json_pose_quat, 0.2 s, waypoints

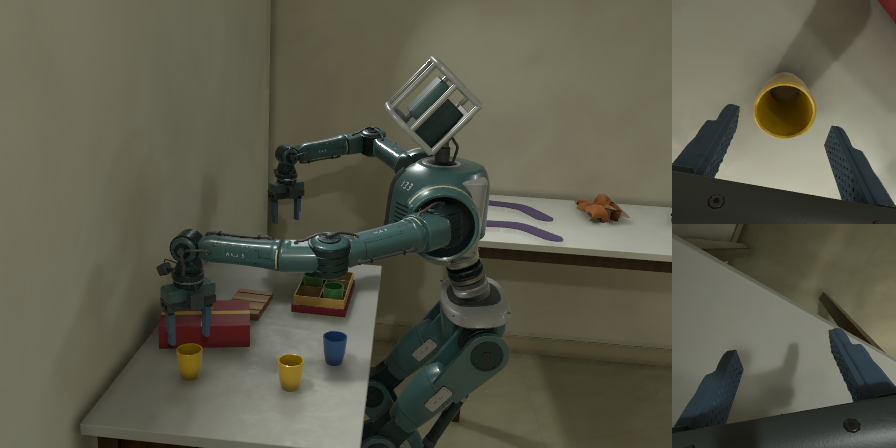R 459 -383 142, -1 0 -100, -79 -61 1, 71. L 610 385 106, 0 1 -100, -79 -61 -1, 71. Base. Camera 298 1765 829, 0 -95 -31, -100 -1 5
{"right": {"position": [0.459, -0.383, 0.142], "rotation": [0.003, 0.896, -0.443, -0.002], "gripper": 0.071}, "left": {"position": [0.610, 0.385, 0.106], "rotation": [0.005, -0.897, 0.442, 0.001], "gripper": 0.071}, "base": [0.000, 0.000, 0.000]}

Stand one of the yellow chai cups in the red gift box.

{"left": {"position": [0.610, 0.384, 0.087]}}
